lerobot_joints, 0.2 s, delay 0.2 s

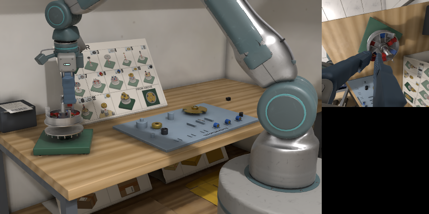R joints -25 31 87 -6 59 148, 592 238 153, 9 -6 -99, 86 -50 11, 11. Torso joints 107. Base. Camera -404 795 460, 71 -65 -28, -68 -74 1
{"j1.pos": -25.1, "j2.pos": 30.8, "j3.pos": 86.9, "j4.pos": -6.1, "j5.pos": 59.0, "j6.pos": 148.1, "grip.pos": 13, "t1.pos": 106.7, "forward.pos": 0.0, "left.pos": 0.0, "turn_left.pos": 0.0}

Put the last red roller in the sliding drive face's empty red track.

{"j1.pos": -26.8, "j2.pos": 35.3, "j3.pos": 84.1, "j4.pos": -6.9, "j5.pos": 57.6, "j6.pos": 156.2, "grip.pos": 10, "t1.pos": 106.7, "forward.pos": 0.0, "left.pos": 0.0, "turn_left.pos": 0.0}
